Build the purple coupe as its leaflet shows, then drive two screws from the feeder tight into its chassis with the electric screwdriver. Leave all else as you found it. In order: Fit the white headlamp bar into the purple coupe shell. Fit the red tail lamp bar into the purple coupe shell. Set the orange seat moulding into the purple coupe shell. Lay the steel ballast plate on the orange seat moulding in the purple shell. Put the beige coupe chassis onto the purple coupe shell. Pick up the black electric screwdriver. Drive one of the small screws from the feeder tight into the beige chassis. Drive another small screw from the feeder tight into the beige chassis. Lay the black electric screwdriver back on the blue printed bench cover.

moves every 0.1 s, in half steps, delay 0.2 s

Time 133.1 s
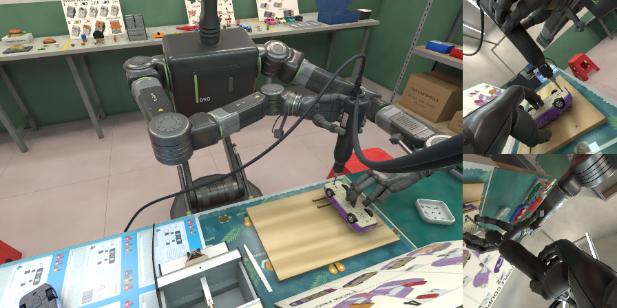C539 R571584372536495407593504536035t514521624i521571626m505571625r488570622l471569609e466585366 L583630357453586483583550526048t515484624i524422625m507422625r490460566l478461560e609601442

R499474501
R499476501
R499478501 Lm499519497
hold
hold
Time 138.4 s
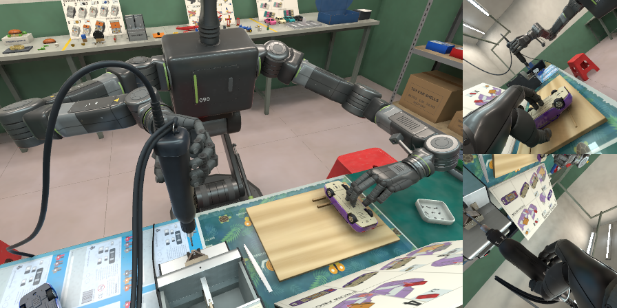C539 R481568316497496400600507497035t516521624i520571626m505571625r488570621l472568609e383576373 L583630357453587483583550526047t515484624i524422625m506422625r490460566l478461560e609601442

R503502500
hold
hold
hold
R501500501
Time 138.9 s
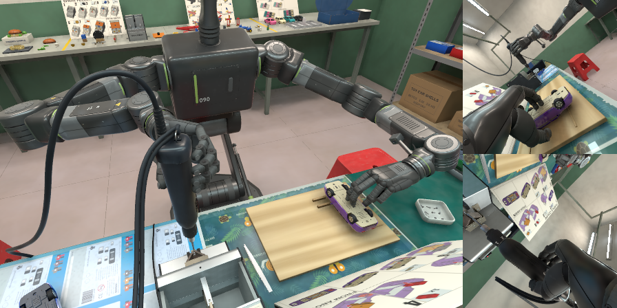C539 R482570314497496400600507497035t516521624i520571626m505571625r488570621l472568609e383577373 L583630357453587483583550526048t515484624i524422625m506422625r490460566l478461560e609601442

R500502503
R500504503
hold
hold
hold
R500494500
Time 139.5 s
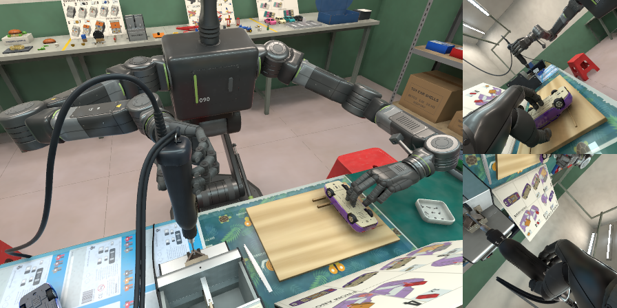C539 R482571314497496400600507497035t516521624i520571626m505571625r488570621l472568609e383578373 L583630357453587483583550526048t515484624i524422625m506422625r490460566l478461560e609601442

R500488500
R501482501
R501478501
R501476501
R501476501
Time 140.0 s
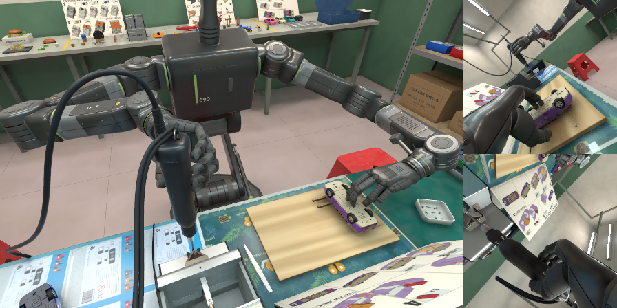C539 R482569314497496400600507497035t516521624i520571626m505571625r488570621l472568609e383577373 L583630357453587483583550526048t515484624i524422625m506422625r490460566l478461560e609601442

Lm499512499
R501492501
hold
hold
hold
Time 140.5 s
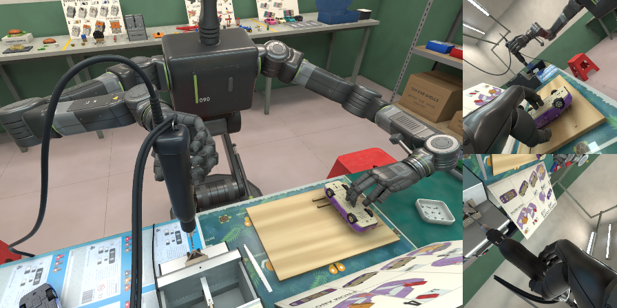C539 R482566314497496400600507497035t516521624i520571626m505571625r488570621l472568609e383576373 L583630357453587483583550526048t515484624i524422625m506421625r490460566l478461560e609601442

hold
Rt496537486i500480494m500491497r500498500l500498500
R514494508500498500500
R535490521500496500500
R559488539500492500500e542488473 Lm500512500
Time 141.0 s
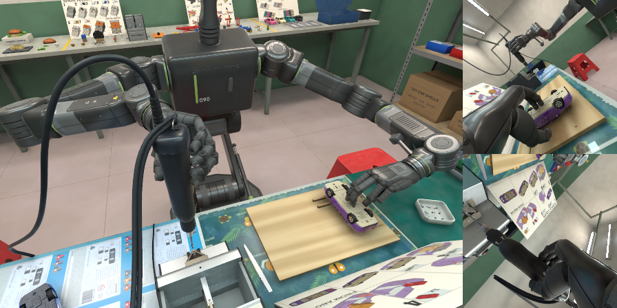C539 R482566314497496400600507497035t516521624i521571626m505571625r488570622l472569609e383576373 L583630357453587483583550526048t515484624i524422625m506421625r490460566l478461560e609601442

R580486552500488503500e557484465
R594488555500486503500e572486461
R601492547500486500500e584490460
R604498535500486500500e586494463
R604502526500484500500e591498470
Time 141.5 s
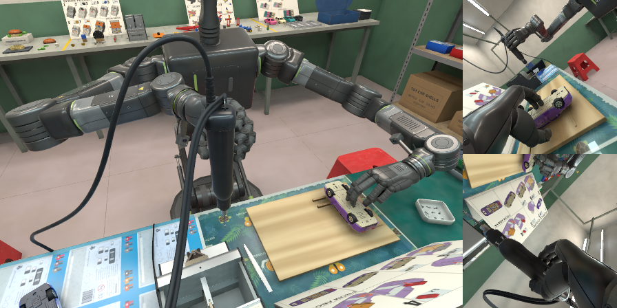C539 R500564326506497400600507506035t516521624i521571626m505571625r488571622l472569609e395573366 L583630357453587483583550526048t515484624i524422625m506421625r490460566l478461560e609601442

R607504520499484501500e587502474 Lm500513499
R607506515499484501500e589504481
R607508512501484501500e586504487
R607510512500484500500e585504491
R607510512500484500500e583506496
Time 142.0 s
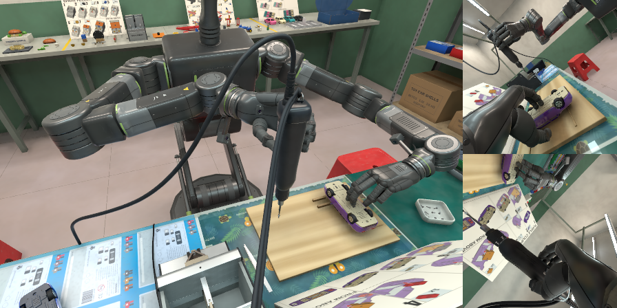C539 R529565331519497402598507519035t516521624i521571626m505571625r488571622l472569609e419573358 L583630357453587483583550526048t515484624i524422625m507421625r490460566l478461560e609601442

R605512511499484501500e584506501 Lm500514499
R605510511499484501500e582504506
R605514513500484500500t495536487i500480494r500496499e584506510 Lm499514499
R605520516501484501500e583510514
R601526521499486501500e583516520
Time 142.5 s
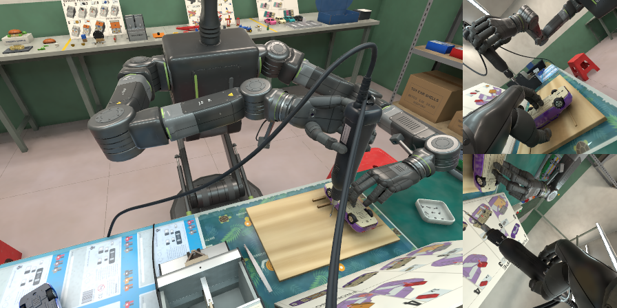C539 R557569335532497405595507532035t516521624i521571626m504571625r488571622l472569609e441575358 L583630357453587483583550526048t515484624i524422625m507421625r490460566l478461560e609601442

R584528521499490501500e571518520
R560524518500492500500e552514518 Lm500515498
R534514510e530504512
R517506505e516492507
R509504503500498503500e509488503
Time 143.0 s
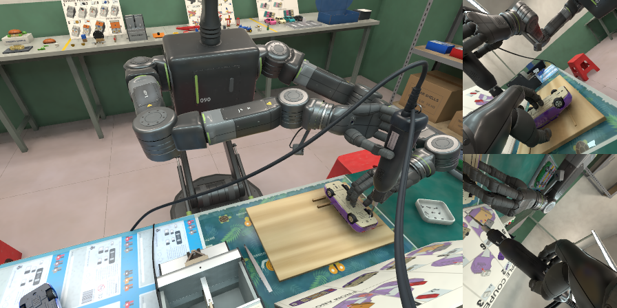C539 R579576340540497408592507540035t516521624i521571626m504571625r488570621l472569609e461579363 L584630357453586483583550526048t515484624i524422625m506420625r490460566l478461560e609601442

Re504490501
R500498503500498503500 Lm499515499
hold
hold
hold
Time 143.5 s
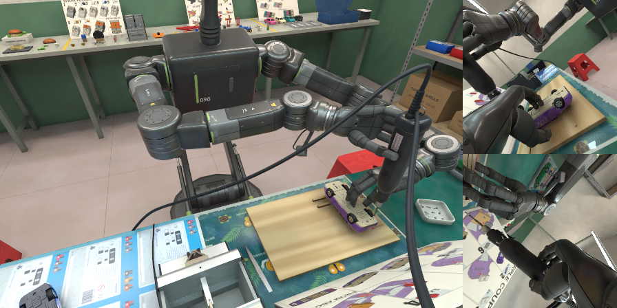C539 R581577340541497409591507540035t516521624i521571626m504571625r488570621l472568609e463579364 L583630357453587483583550526048t515484624i524422625m506421625r490460566l478461560e609601442

hold
R497496497 Lm500516498
hold
hold
R499496501
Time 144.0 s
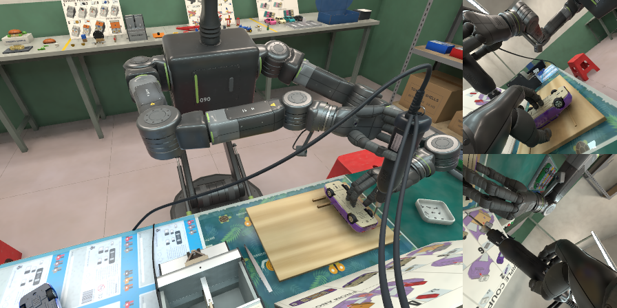C539 R581577340541498409591507541035t516521624i521571626m504571625r488570621l472568609e463579364 L583630357453587483583550526048t515484624i524422625m506421625r490460566l478461560e609601442

Lm499516498
hold
Lm499517498
hold
hold
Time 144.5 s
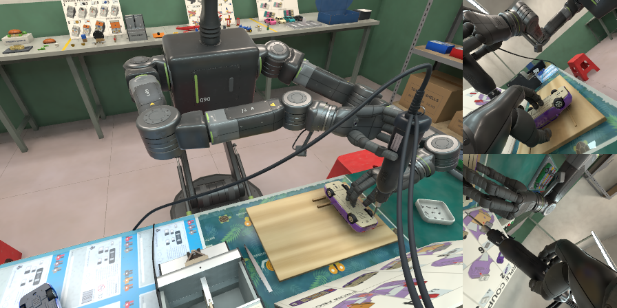C539 R581577340541497409591507541035t516521624i521571626m504571625r488570621l472568609e462579364 L583630357453587483583550526048t515484624i524422625m506421625r490460566l478461560e609601442

hold
hold
hold
hold
hold
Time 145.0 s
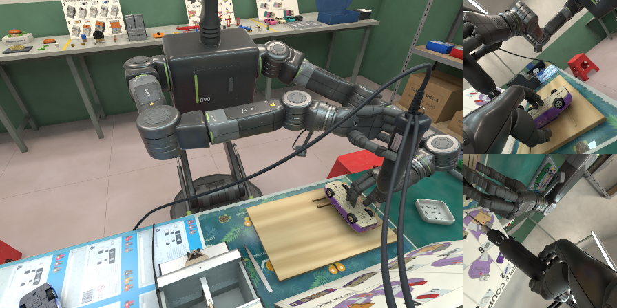C539 R581577340541497409591507541035t516521624i521571626m504571625r488570621l472568609e462579364 L583630357453587483583550526048t515484624i524422625m506421625r490460566l478461560e609601442

hold
Rt493536487r501498500l501497500
hold
R497498500
R494504503 Lm500518498
R493510504
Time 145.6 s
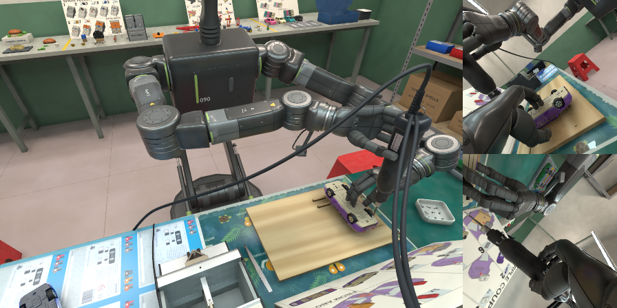C539 R581577340541497409591507541035t516521624i521571626m504571625r488570622l472568609e462579364 L583630357453587483583550526048t515484624i524422625m506421625r490460566l478461560e609601442

R493510504
R494506503 Lm500518497
R496502502
hold
R497498500
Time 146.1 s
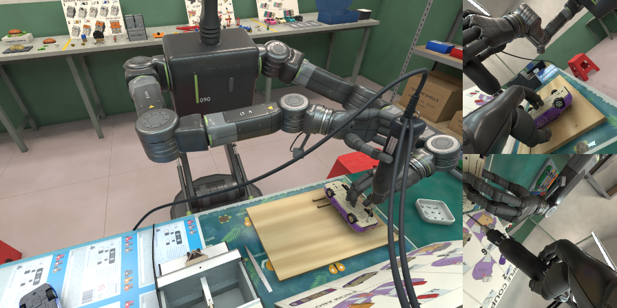C539 R580579341541498409591507541035t516521624i521571626m504571625r489570622l472569609e461581364 L583630357453586483583550526048t515484624i524422625m507421625r490460566l478461560e609601442

hold
Lm499517497
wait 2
R501496499
R503498500
R504500501
R503502500
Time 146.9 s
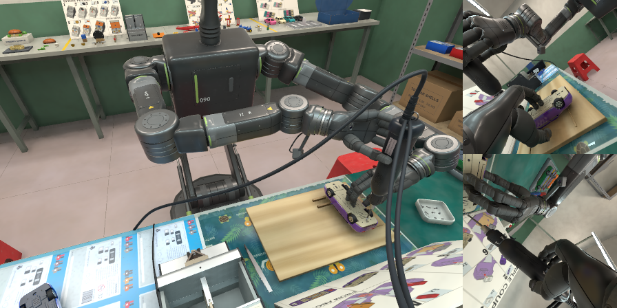C539 R580580341541498409591507540035t516521624i521571626m504571625r489570622l472569609e461581364 L583630357453587483583550526048t515484624i524422625m506422625r490460566l478461560e609601442

R501504499
R500504500 Lm499517498
R499504501
hold
R500500500
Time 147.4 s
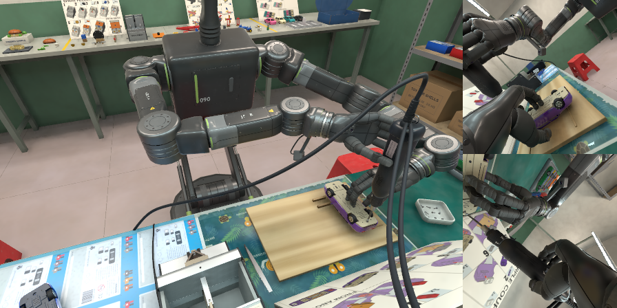C539 R580581341541498409591507541035t516521624i521571626m504571625r489570622l472569609e462582364 L583630357453587483583550526048t515484624i524422625m506422625r490460566l478461560e609601442

hold
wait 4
R497500500
R497506500
R499508499
R500512500
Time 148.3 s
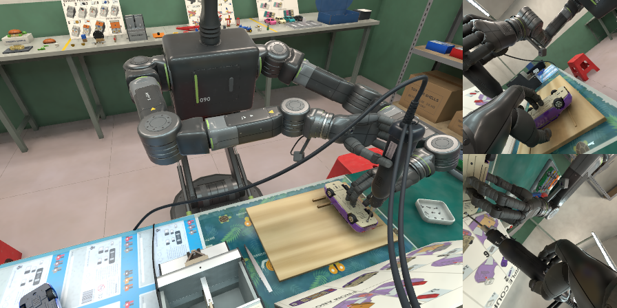C539 R581582341541498409591507541035t516521624i521571626m504571625r489570622l472569609e462583364 L583630357453587483583550525048t515484624i524422625m506421625r490460566l478461560e609601442

R500512500e500502500 Lm500517497
R499512499e500502500
R499510499e500502500
R499510499t495536487r499496499l500497499e500502500
Lm500517498
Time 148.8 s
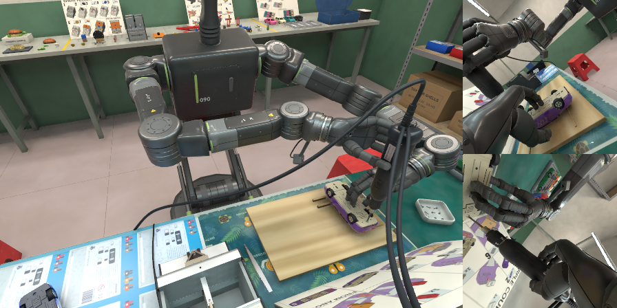C539 R581584341541497409591507541035t515521624i521571626m504571625r488570622l472569609e462584364 L583630357453587483583550526048t515484624i524422625m506422625r490460566l478461560e609601442

hold
hold
hold
hold
R499498499
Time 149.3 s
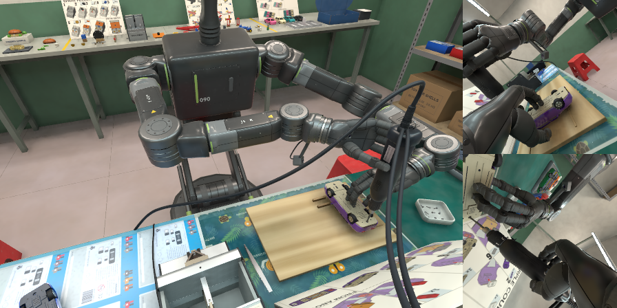C539 R581585341541497409591507541035t514521624i521571626m504571625r487570622l471569609e462585364 L583630357453587483583550526048t515484624i524422625m506421625r490460566l478461560e609601442

R499492499 Lm500517498
R499486499t497536487l502497500
R497480500
R499476501
R499472501
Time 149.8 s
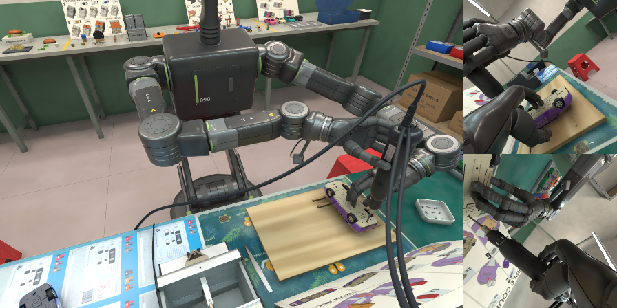C539 R580584341541498409591507541035t515521624i521571626m504571625r487570622l472569609e462584364 L583630357453586483583550526048t515484624i524422625m507421625r490460566l478461560e609601442

R500474503
R499480501
R500486500
hold
hold
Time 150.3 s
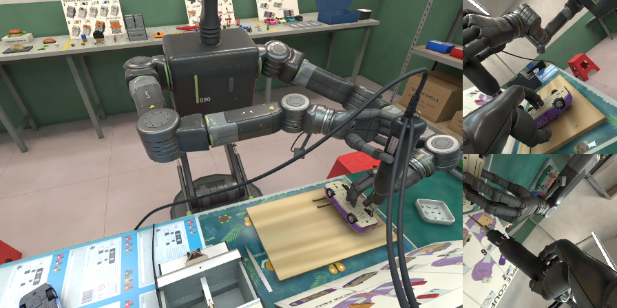C539 R580579341541498409591507541035t516521624i521571626m504571625r487570622l472568609e462581364 L583630357453587483583550526048t515484624i524422625m507421625r490460566l478461560e609601442

R499496501
R494494500
R477482495
R454466487e458472483
R426458483501502501500e433466478 Lm499517497
R409460483504504498500e419470479
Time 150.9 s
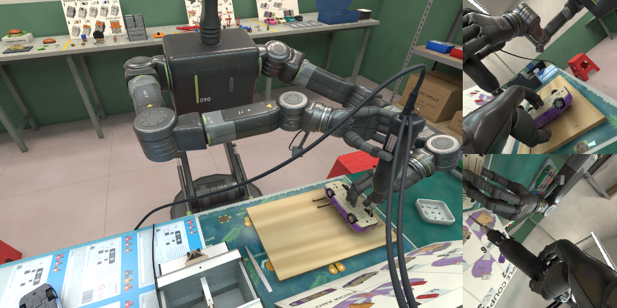C539 R578577340541498409591507541035t516521624i521571626m504571625r487570622l472568609e461580363 L583630357453586483583550526048t515484624i524422625m507421625r490460566l478461560e609601442

R396466488507506498500e410478482
R392476492508506497500e406488486
R391480494508508497500e405492493
R391482494510508495500e405490499
R389482495511508497500e403490505
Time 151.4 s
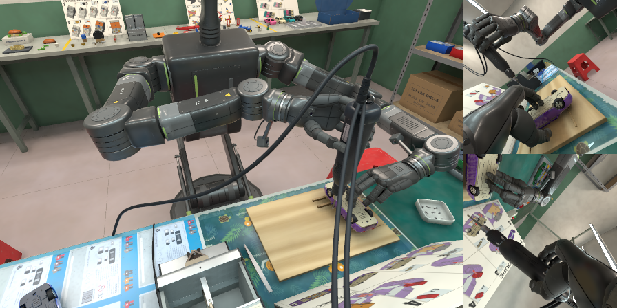C539 R553569337537501407593503537035t515521624i521571626m504571625r487570622l472569609e440574358 L583630357453587483583550526048t515484624i524422625m506422625r490460566l478461560e609601442

R392484495511508497500e403492510 Lm499516498
R391480494508510497500e402490518
R389484495508510497500e400492525
R391488494510510495500e399494532
R396494491513510495500e406496536
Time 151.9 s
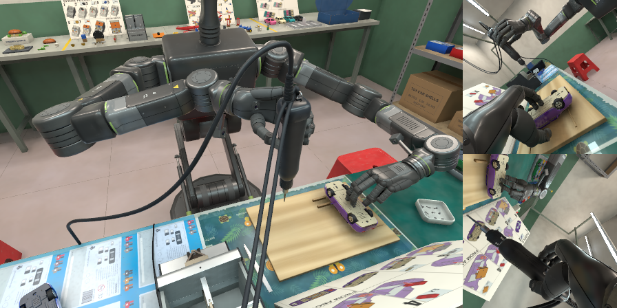C539 R524565335530508405595497530035t515521624i521571626m505571625r487570622l472569609e414572359 L583630357453587483583550526048t515484624i524422625m506422625r490460566l478461560e609601442

R409498481518516492500e426502532 Lm500516499
R424504470525522488500e446502526
R432506467528524488500e460500523
R431510468528524488500e458502524 Lm500515498
R430512470528524488500e460502525
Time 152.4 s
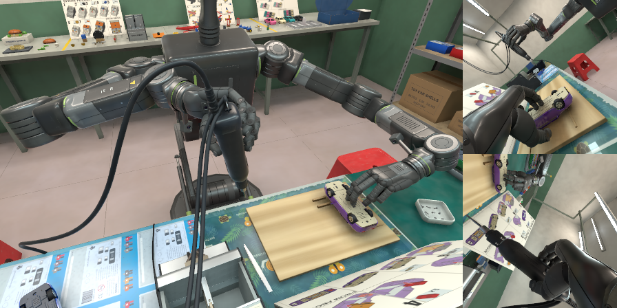C539 R502565331521519404597487518035t515521624i521571626m505571625r487570622l472569609e393572367 L583630357453587483583550526047t515484624i524422625m506422625r490460566l478461560e609601442

R428516471528524488500e461504527 Lm500515498
R428516474528524488500t497536487r501497500l500497500e460504528
R428522477528524488500e461504530
R429522480526524486500e463502531 Lm500514498
R429524483528524488500r500495499e463506531
